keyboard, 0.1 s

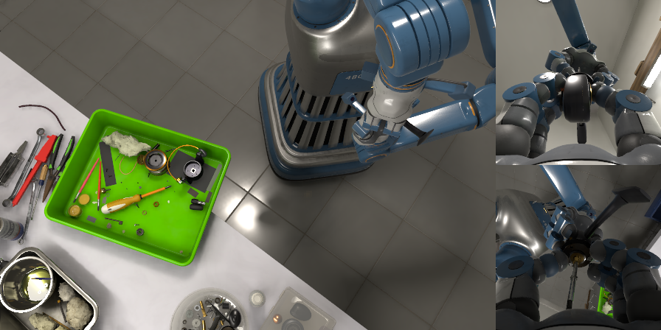R 220 540 283, 22 96 16, -34 23 -91, 21, tips 0 -23 108, 16 21 109, -16 22 110. L 228 589 293, -19 -98 -8, -77 20 -60, 22, tips 0 23 115, 15 -22 117, -15 -22 117. Camera 901, 0 95 31, 100 0 0

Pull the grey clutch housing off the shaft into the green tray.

R> x15 L> x15
